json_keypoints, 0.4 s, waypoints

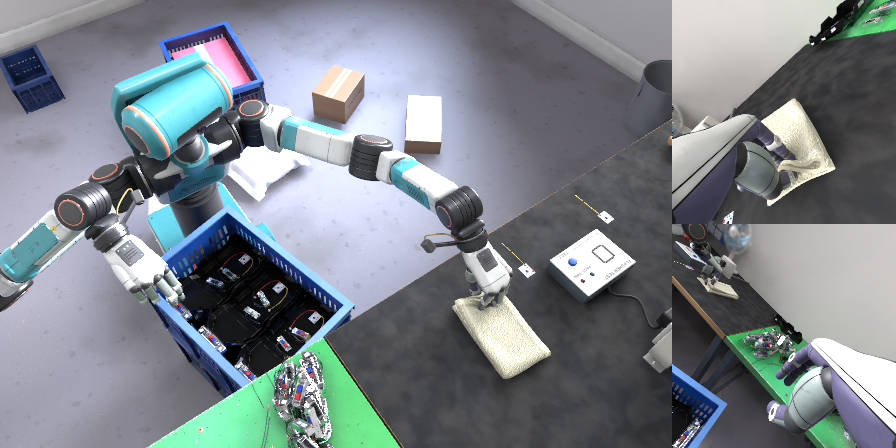R 580 -200 918, 25 7 -97, 93 25 26, 30, tips 15 25 122, 23 70 123, 7 70 123, -9 31 79, -18 32 71. L 882 344 773, 12 1 -99, -99 -1 -12, 5, tips 15 -36 123, 24 -55 121, 6 -57 123, -9 -31 78, -19 -33 71. Camera 1191 -187 1819, -51 30 -81, 55 83 -4
{"right": {"points": [549.7, -207.8, 1034.4, 556.1, -205.9, 912.0, 603.0, -193.3, 925.0], "thumb": [14.8, 24.7, 122.1], "index": [23.5, 70.1, 122.8], "middle": [6.6, 69.8, 122.6], "ring": [-8.7, 31.3, 78.6], "little": [-18.4, 31.8, 70.6]}, "left": {"points": [867.9, 343.7, 892.3, 869.3, 344.3, 771.6, 894.4, 344.6, 774.6], "thumb": [14.8, -36.2, 123.0], "index": [24.3, -55.5, 121.4], "middle": [6.3, -57.4, 123.4], "ring": [-8.8, -31.4, 78.4], "little": [-18.6, -32.5, 70.6]}}

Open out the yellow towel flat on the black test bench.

{"right": {"points": [550.0, -207.8, 1034.2, 556.4, -205.9, 911.8, 603.1, -193.3, 924.7], "thumb": [14.6, 24.2, 121.6], "index": [23.5, 69.6, 122.8], "middle": [6.6, 70.0, 122.7], "ring": [-8.7, 30.9, 78.0], "little": [-17.7, 32.6, 70.3]}, "left": {"points": [863.2, 343.2, 892.8, 870.1, 343.5, 772.6, 889.9, 343.7, 775.4], "thumb": [15.0, -39.3, 122.1], "index": [23.8, -50.0, 119.4], "middle": [6.3, -55.6, 122.9], "ring": [-8.8, -31.3, 77.4], "little": [-18.1, -32.9, 71.2]}}
